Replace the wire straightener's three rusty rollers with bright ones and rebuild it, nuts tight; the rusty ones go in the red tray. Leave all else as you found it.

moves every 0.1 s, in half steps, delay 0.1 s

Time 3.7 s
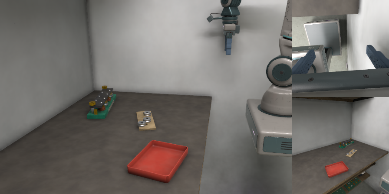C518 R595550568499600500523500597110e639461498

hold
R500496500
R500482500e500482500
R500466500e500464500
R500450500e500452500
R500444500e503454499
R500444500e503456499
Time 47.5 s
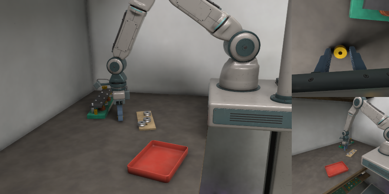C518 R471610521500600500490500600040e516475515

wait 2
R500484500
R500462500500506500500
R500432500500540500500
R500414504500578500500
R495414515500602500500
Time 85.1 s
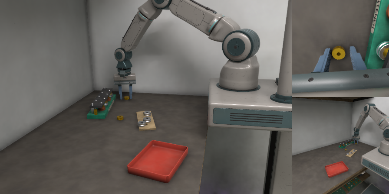C518 R472610589500600500400500495040e523487558

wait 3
R500482500
R500460500500500500529
R497428496500502500500
R492406489500506500500
R472408468500508500500e509454455
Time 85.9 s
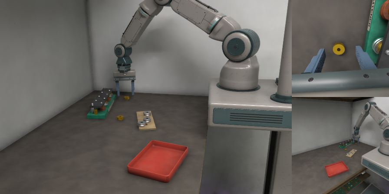C518 R472603589500600500400500495069e526482557

R449430445500508500500
R429464423500508500500
R419488416500508500500
R418504414500506500500
R423512418500506500500
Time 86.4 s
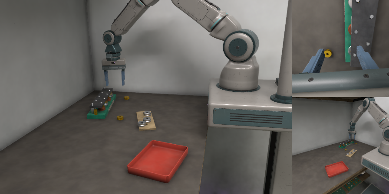C518 R459588575500600500400500502069e523477545

R445522441500506500500
R470528467500504500500
R489522490
hold
hold
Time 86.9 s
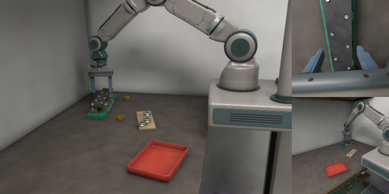C518 R446593562500600500400500506069e515484538

hold
hold
R500510500
R499522497
R499528497
R498526499
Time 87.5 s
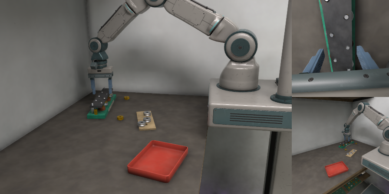C518 R446595562500600500400500506069e514485539

R500516500
hold
hold
R500498500500502500460
R500500500500502500460
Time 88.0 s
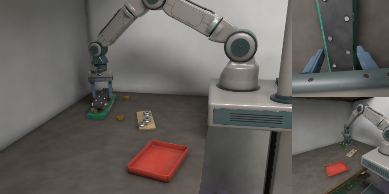C518 R446599562500600500400500506069e513487539

R500500500500500500460
R500500500500500500490
R500500500500500500490
R500500500500500500490
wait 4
R500478500
R500456496
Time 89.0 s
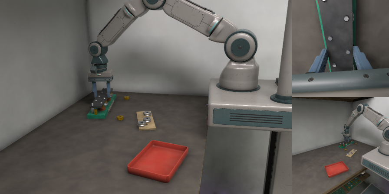C518 R446598562500600500400500507053e513487539

R499438475
R502440447
R501458413
R503480392e504468435
R503496380
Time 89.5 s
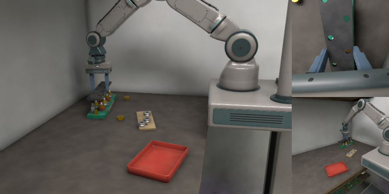C518 R446586550500600500400500507053e517478533

R504498378
R505498379
R503498380
R503498380
R504500378
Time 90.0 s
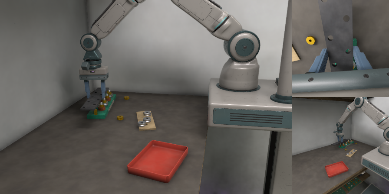C518 R447586519500600500400500507053e517474516

R505498379
R504500381
R503510385
R503528394
R502562420e480538447
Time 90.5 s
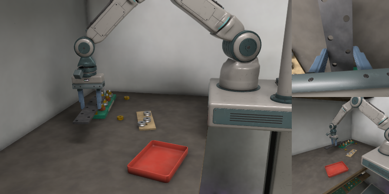C518 R448588489501600500400501507053e516474501

R501588453
R500596482
R499580497499500502500
R500552500
R502530501499500502515
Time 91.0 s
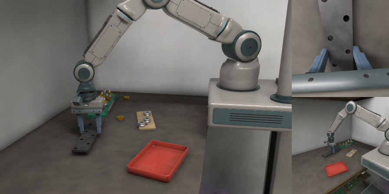C518 R448608480500600500400500507053e509486493

R500512500
hold
hold
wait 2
R500490500
R500474500500502500463
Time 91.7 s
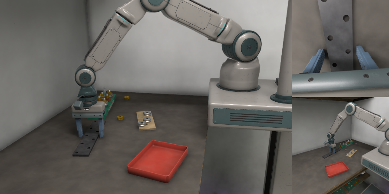C518 R448611480500600500400500507068e508489493

R500446500500518500500
R500422504500538500500
R502410519500556500500
R502414537500566500500
R500436565500570500500
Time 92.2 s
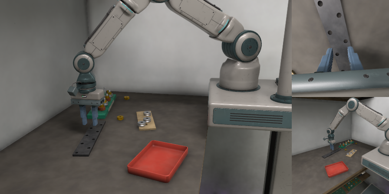C518 R448596481500600500404500529031e514480493

R499464589501566498500
R500486606501562498500
R501496608500558500500e499496529
R501500608500558500500
R502500606500556500500
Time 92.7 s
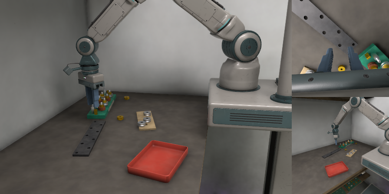C518 R448587503500600500436500576031e517474499

R501502608500556500500
R502502606500558500500
R500514601500560500500
R499524587500560500500
R500534558500548500500
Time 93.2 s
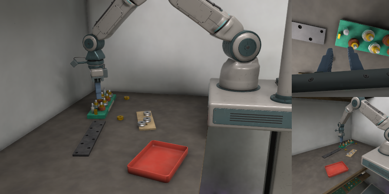C518 R448588530500600500481500598031e515476508

R500530527502532501500
R501520507502514501500
hold
R499500502500500500500
R500500500
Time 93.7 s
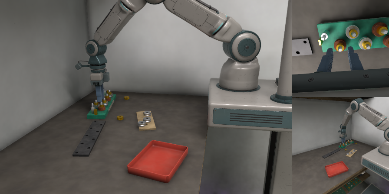C518 R449594538500600500507500600031e512480510

hold
R503508499
R504522497
R505534498
R503536499
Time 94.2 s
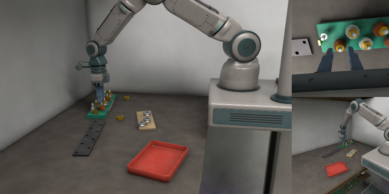C518 R449596538500600500507500600031e511481510

R500524500
hold
hold
R500500500500500500469
hold
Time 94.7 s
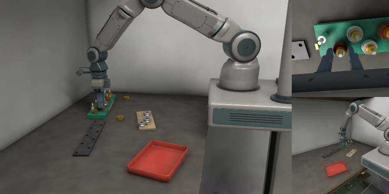C518 R449601537500600500507500600031e509484511

hold
hold
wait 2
R500492500
R500482500
R500468500
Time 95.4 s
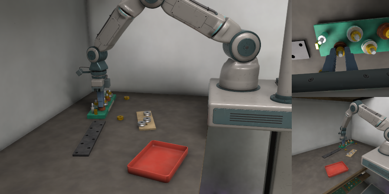C518 R449600537500600500507500600018e509484511

R504460500
R516452499
R535454498e531456487
R555478497
R567512496
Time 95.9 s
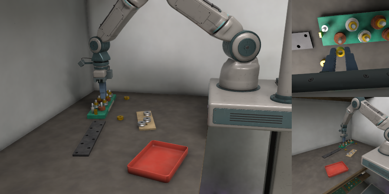C518 R454590537500600500507500600018e514476509

R553554498
R532580498
R513586500
R504570500
R500546500
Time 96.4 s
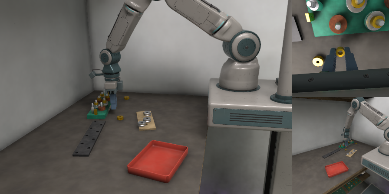C518 R463605537500600500507500600018e514477511

R500528500500500500513
R500512500
R500504500
hold
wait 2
R502486501
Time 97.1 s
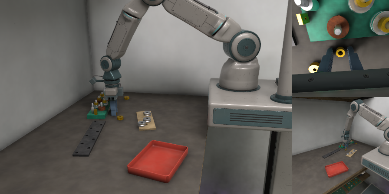C518 R463611536500600500507500600031e511482512

R500468500500500500514
R499440502
R495420502
R481412502
R463422502
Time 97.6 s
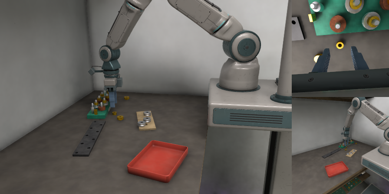C518 R463598537500600500507500600045e515475511

R443458502e491512491
R432494506500500500500e471538496
R448522505
R472528502
R491520500
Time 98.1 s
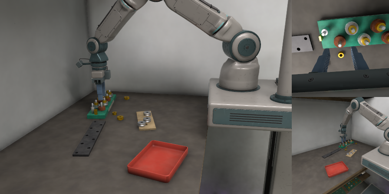C518 R450592538501600500507500600045e513478509

hold
hold
hold
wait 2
R500520500
R502540501
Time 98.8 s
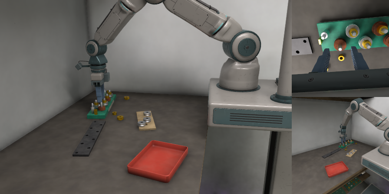C518 R449594538500600500507500600045e512480510

R503552499
R500546500
R501530498
R500512500
hold
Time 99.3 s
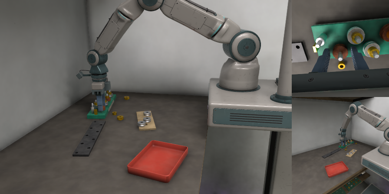C518 R449604537500600500507500600045e508486511

R500500500500500500460
R500500500500500500460
R500500500500500500460
R500500500500500500490
R500500500500500500490
R500500500500500500490
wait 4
R500486500
R500470500
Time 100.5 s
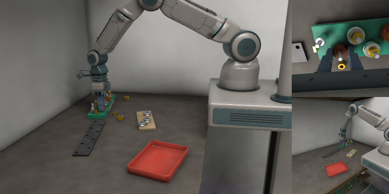C518 R449604538500600500507500600031e508486511

R500448500
R503430499
R511412488500492500500
R524410470500484500500
R547434443500480500500
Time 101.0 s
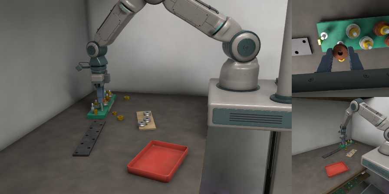C518 R450593537500600500505500600031e513478510

R562478422500480500500
R569500409501480498500e545456451
R573502405499480497500e545462451
R573500405498482499500
R574500407500482500500
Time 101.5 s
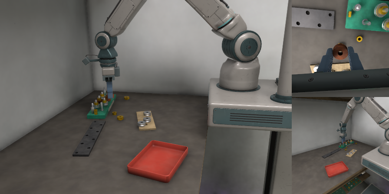C518 R464585518500600500487500599031e525465500

R574498407500480500500
R573498405500480500500
R572500407498482499500
R572500407498482499500
R572500407500482500500
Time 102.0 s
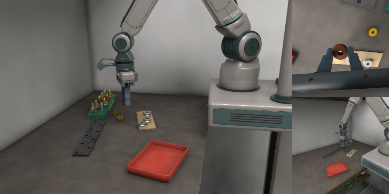C518 R483585494500600500471500596031e537457490

R572498407500480500500
R573500405501480498500
R572500407499480497500
R572500407500482500500
R572498407500482500500
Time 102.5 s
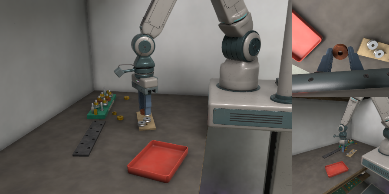C518 R501585470500600500455500590031e548453481

R574498407500482500500e544494457
R572500407498480499500e541498458
R571508408498480499500
R567522413500478500500
R551550434500478500500
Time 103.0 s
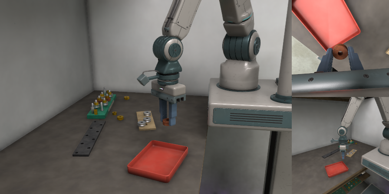C518 R519585446500600500441500581031e559452471

R533574456498480499500
R516574481498484499500
R505554494498490499500
R502526501
R499508502
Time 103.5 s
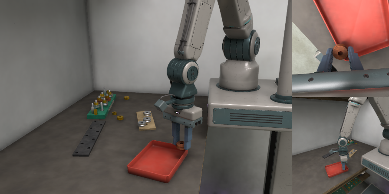C518 R527600436500600500429500571031e554461459

hold
hold
R500480500
R495460504
R481442515
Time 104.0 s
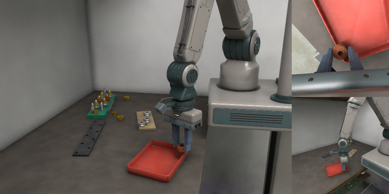C518 R527600436500600500429500571031e554461459

R466444527
R453484535
R456534534
R471558521
R487550507
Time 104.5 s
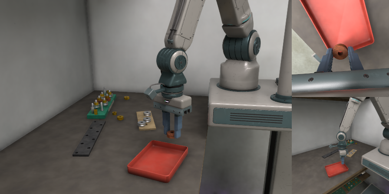C518 R519594442501600500429501571031e552457466

R499528502
hold
hold
hold
hold
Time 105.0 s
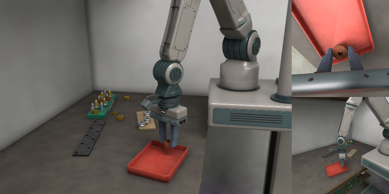C518 R518601443500600500429500571031e547462464

hold
R501508498
R501518498
R501530498
R499534497
R499530497
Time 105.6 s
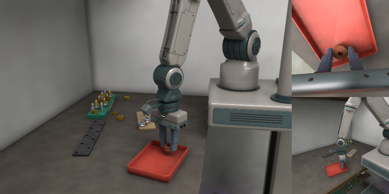C518 R518605443500600500429500571031e545464462

R500522500500500500510
R500512500
hold
R500500500
hold
hold
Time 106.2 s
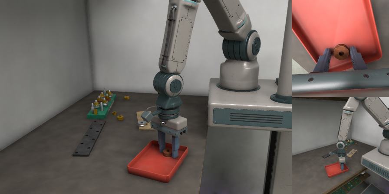C518 R518610443500600500429500571041e542468460

R499476502
R499448502500502500503
R499416506500512500500
R499404515500526500500
R493412541502536501500
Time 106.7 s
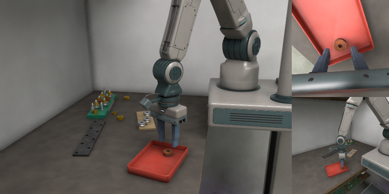C518 R517598443500600500433500574044e547461464

R484436571502538501500
R478466596500536500500e512472551
R476488609500534500500
R476500613500532500500
R475500615500532500500
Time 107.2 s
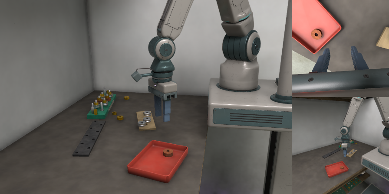C518 R513586464500600500459500591044e555451477

R475500615501532498500
R475500615501532498500
R476500613500530500500
R475500615502532501500
R475500615502532501500
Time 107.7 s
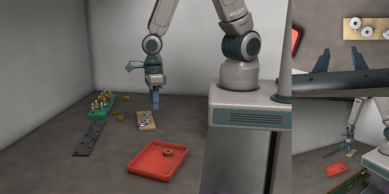C518 R507586493500600499486501599044e549450490

R474502613502532501500
R475508611500534500500
R478520605500536500500
R482548580500536500500e438536534
R489572553500534500500
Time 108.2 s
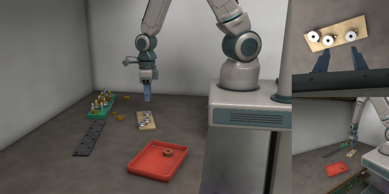C518 R501589521500600500516500599044e541452503

R494570526502524501500
R497550510502516501500
R500524500
hold
R500500500500500500500
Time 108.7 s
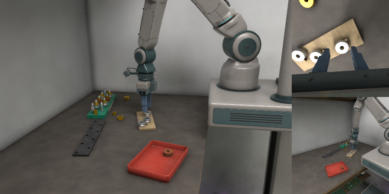C518 R500602526500600500532500595044e528461508

hold
hold
R501510503
R504522506
R504532506
R503532504
